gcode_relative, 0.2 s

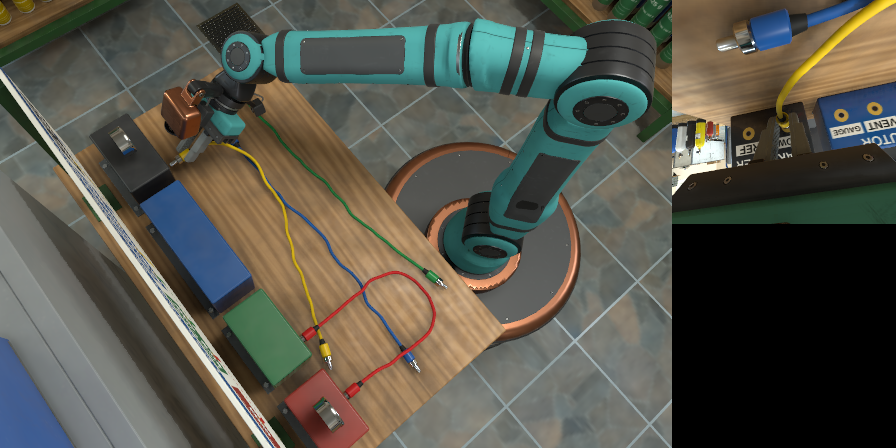R 491 -538 48, 73 -10 -67, 14 99 0, 15. Camera 694 -75 990, -29 -16 -94, -67 74 8

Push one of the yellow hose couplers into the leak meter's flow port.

G91 G1 X5.0 Y0.5 Z-0.7 A0.0 B0.0 C0.0 S8.2
